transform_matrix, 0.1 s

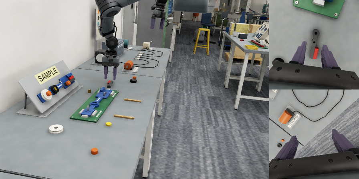R 339 -409 306, 8 3 -100, -38 -92 -6, 94. L 404 180 55, 0 0 -100, 96 29 0, 42. Base. Camera -288 1481 508, 36 -87 -33, -92 -40 6
right matrix: 0.923 -0.376 0.082 0.339 -0.379 -0.925 0.033 -0.409 0.064 -0.062 -0.996 0.306; gripper: 0.094
left matrix: -0.290 0.957 0.000 0.404 0.957 0.290 -0.003 0.180 -0.002 -0.001 -1.000 0.055; gripper: 0.042
base: 0.000 0.000 0.000

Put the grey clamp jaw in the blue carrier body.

left matrix: -0.289 0.957 0.000 0.404 0.957 0.289 -0.003 0.180 -0.003 -0.001 -1.000 0.045
